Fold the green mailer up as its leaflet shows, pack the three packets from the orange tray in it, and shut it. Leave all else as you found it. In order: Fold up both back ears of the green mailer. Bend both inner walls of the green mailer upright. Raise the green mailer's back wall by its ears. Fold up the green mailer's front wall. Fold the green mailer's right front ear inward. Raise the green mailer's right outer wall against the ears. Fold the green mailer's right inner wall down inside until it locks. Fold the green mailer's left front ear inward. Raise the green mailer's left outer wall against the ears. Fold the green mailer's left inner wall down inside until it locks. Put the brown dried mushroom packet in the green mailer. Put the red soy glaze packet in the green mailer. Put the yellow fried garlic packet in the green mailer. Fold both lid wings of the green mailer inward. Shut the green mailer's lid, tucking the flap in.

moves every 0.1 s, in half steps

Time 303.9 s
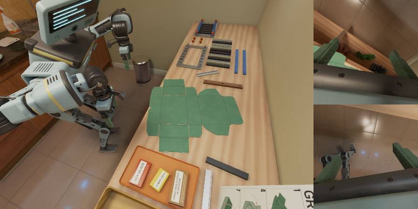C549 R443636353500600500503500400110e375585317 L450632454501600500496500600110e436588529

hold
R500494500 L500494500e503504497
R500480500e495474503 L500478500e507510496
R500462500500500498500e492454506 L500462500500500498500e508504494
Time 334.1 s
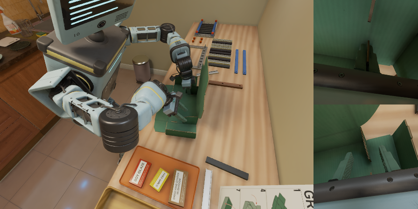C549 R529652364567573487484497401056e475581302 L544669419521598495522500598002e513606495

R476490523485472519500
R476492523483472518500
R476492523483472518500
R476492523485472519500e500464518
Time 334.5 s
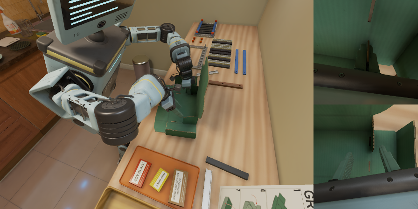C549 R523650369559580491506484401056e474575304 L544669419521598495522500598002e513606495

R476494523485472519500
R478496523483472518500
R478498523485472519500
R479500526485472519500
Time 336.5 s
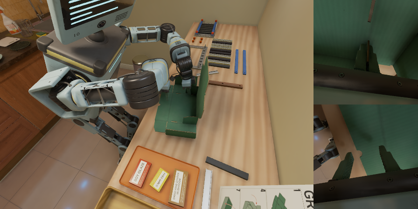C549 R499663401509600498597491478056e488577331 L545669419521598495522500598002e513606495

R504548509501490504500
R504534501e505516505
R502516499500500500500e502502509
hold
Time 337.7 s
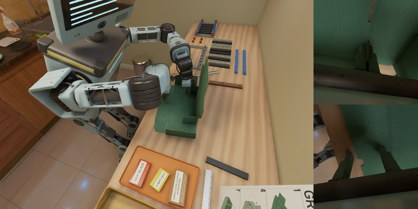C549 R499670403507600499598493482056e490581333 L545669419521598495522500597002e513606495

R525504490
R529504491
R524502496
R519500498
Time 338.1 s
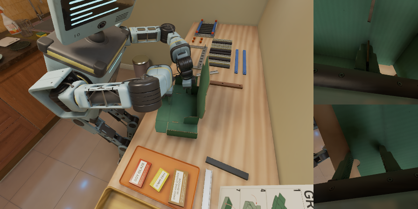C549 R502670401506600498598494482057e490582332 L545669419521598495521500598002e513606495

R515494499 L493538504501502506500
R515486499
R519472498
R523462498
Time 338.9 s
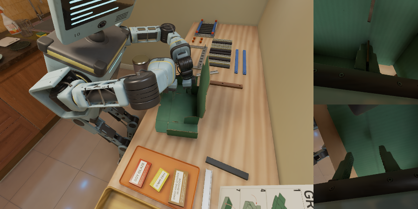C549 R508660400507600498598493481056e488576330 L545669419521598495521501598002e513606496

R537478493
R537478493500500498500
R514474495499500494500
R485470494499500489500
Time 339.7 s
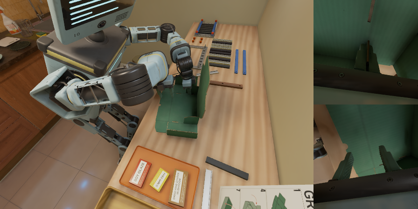C549 R506651394525597495595475482056e483566326 L545669419521598495521500598002e513606495

R461532474493500471500
R467540482491502471500
R471548493493502469500
R480548497493500469500
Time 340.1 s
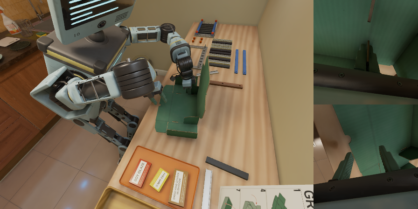C549 R497659390546588491587453483056e485566332 L545669419521598495522500598002e513606495

R512532495495500478500
R546510491497500487500
R556478489
R550454490e478462474
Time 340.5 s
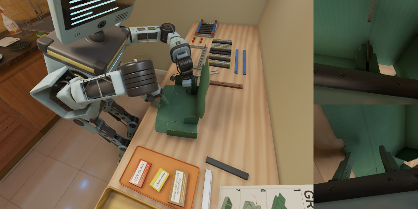C549 R503661389556582489580442485056e486568335 L545669419521598495522500598002e513606495

R554448491502500500500e474460471
R560458490
R571476489
R574494485
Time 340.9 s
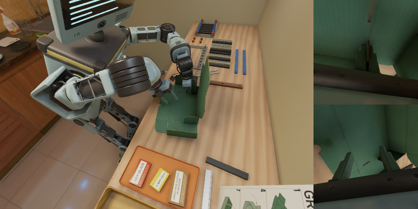C549 R513652387556582489580443485056e482562329 L545669419521598495522500598002e513606495

R572518485
R565534487e512526501
R550544490
R534544494
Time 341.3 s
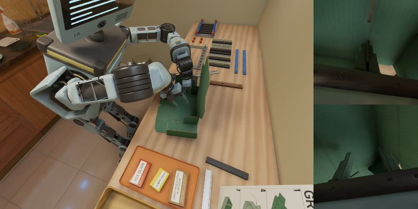C549 R529657384556582489581443485056e484568328 L545669419521598495522500598002e513606495

R519530497
hold
hold
hold
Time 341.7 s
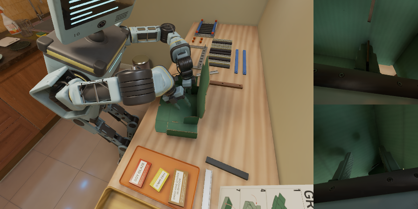C549 R531661384556582489581443485056e485571328 L545669419521598495522500598002e513606495

R473502518503500513500
R442500533506500526500
R430496542506498532500e498486510
R430496540506498532500e499490512
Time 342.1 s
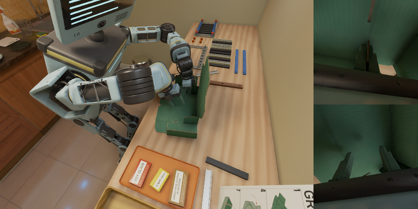C549 R520660389543590492588456483056e485569329 L545669419521598495522500598002e513606495

R430498540506498532500e501494513
R432500541506500532500e505506512
R438506542506500532500e509516513
R447518538506500532500
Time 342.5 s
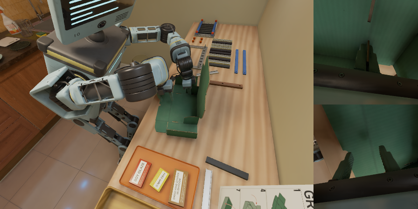C549 R505660398521598496596479482056e486570332 L545669419521598495522500598002e513606495

R468536531504500526500
R485550521504500517500
R495548511502500509500
R501534502
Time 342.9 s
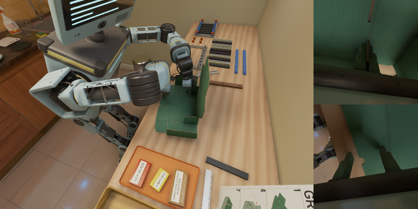C549 R500669403507600499598493482056e489578335 L545669419521598495522500598002e513606495

R504516501
R504506499
hold
hold
R513504499500500500500 L493542504
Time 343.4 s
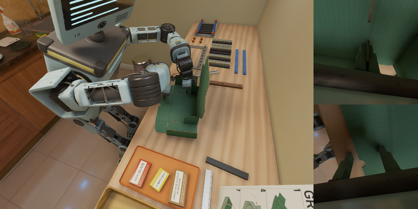C549 R500670403507600499598493482056e490579335 L545669419521598495522500598002e513606495

R519504497 L493546504
R524502496
R521502497e500496500
R521502497e500496502
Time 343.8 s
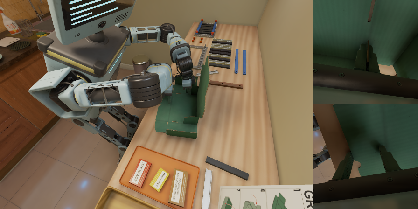C549 R502670403506600499598494482057e490580335 L545669419521598495522500598002e513606495

R523502498
R523502498
R521500499
R519494498
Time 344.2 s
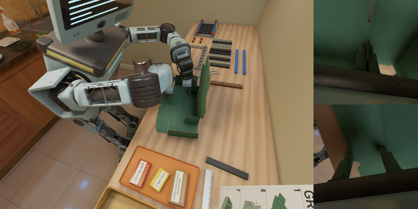C549 R503671402505600498598495483058e490580335 L545669419522598495521500598002e513606495

R518488500
hold
hold
hold
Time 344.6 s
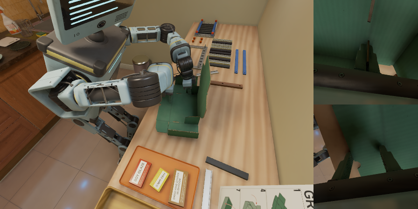C549 R503669402505600498598495483058e489579335 L545669419521598495521500598002e513606495

R523480499
R527462498
R536456496
R540460496
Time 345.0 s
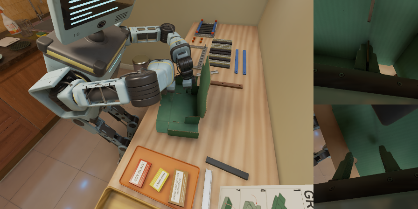C549 R507663402506600498598494482056e488577333 L545669419521598495521501598002e513606495

R532468496
R534470494e494482499
R539474493
R537480493
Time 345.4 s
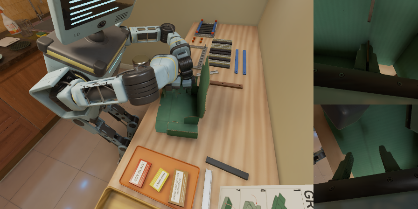C549 R513656401507600498598493482056e487574332 L545669419521598495521501598002e513606495

R526490496
hold
hold
hold
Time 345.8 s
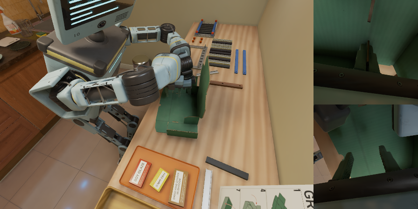C549 R516655400507600498598493482056e487574332 L545669419521598495521501598002e513606495

R464512497499498494504 L475546510
R427522494498498485500 L459544517
R409524494497500481500e489468503 L449544522
R408522496496500483500e492468517 L453542523
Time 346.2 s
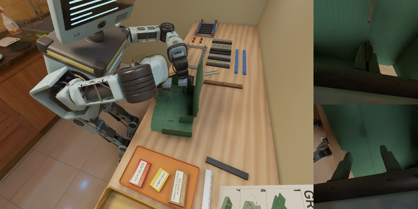C549 R503658399517599497597483483060e486570331 L539669421521598494522501598003e512606499

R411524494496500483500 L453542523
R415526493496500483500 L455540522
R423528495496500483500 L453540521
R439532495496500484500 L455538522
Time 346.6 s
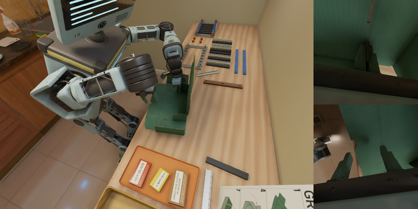C549 R483664398532595495593468484060e486567339 L530669425520598495522501598003e510606503

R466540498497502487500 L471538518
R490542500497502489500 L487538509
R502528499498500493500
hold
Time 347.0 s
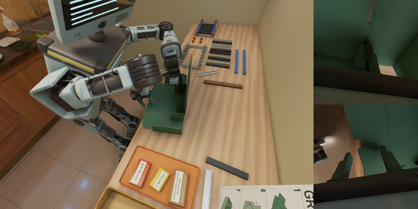C549 R480670398539592493591461485060e489572347 L527669425521598494522501597003e510606505

hold
R502500500
hold
hold
R519504498500502498500e498494501
